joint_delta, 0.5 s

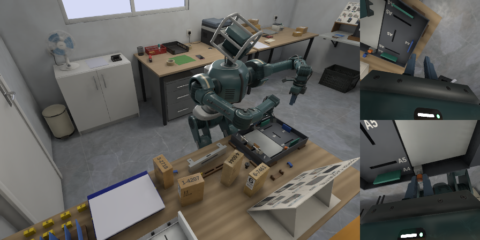R joints 86 -6 -96 100 -78 81 -77, 230 111 862, -30 -1 -95, 2 -100 1, 15. L joints 115 83 -96 134 105 -101 69, 298 314 992, 1 1 -100, -28 96 1, 22. Torso joints 338. Base. Camera 879 -807 1673, -70 38 -61, 49 87 -2

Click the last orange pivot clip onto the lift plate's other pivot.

R496499494500493494502485 B500500500
